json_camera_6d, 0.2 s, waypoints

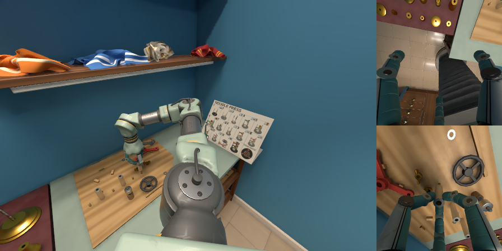R -264 193 691, 0 85 53, -28 51 -81, 16, tips 0 -17 146, 14 8 146, -13 8 145. L -422 271 148, 0 85 53, 10 -53 84, 142, tips 0 82 147, 71 -41 147, -71 -41 147. Base. Head -84 32. Camera 635, 0 -85 -53
{"right": {"position": [-0.264, 0.193, 0.691], "rotation": [0.959, 0.152, -0.238, -0.282, 0.512, -0.811], "gripper": 0.016, "thumb": [0.000, -0.017, 0.146], "index": [0.014, 0.008, 0.146], "middle": [-0.013, 0.008, 0.145]}, "left": {"position": [-0.422, 0.271, 0.148], "rotation": [-0.995, -0.056, 0.087, 0.103, -0.529, 0.842], "gripper": 0.142, "thumb": [0.000, 0.082, 0.147], "index": [0.071, -0.041, 0.147], "middle": [-0.071, -0.041, 0.147]}, "base": [0.000, 0.000, 0.000], "head": [-1.466, 0.560]}

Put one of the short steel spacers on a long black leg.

{"right": {"position": [-0.253, 0.177, 0.686], "rotation": [0.958, 0.154, -0.242, -0.286, 0.511, -0.810], "gripper": 0.001, "thumb": [0.000, -0.007, 0.141], "index": [0.000, 0.000, 0.138], "middle": [0.001, 0.000, 0.138]}, "left": {"position": [-0.422, 0.271, 0.148], "rotation": [-0.995, -0.056, 0.087, 0.103, -0.529, 0.842], "gripper": 0.142, "thumb": [0.000, 0.082, 0.147], "index": [0.071, -0.041, 0.147], "middle": [-0.071, -0.041, 0.147]}, "base": [0.000, 0.000, 0.000], "head": [-1.466, 0.560]}
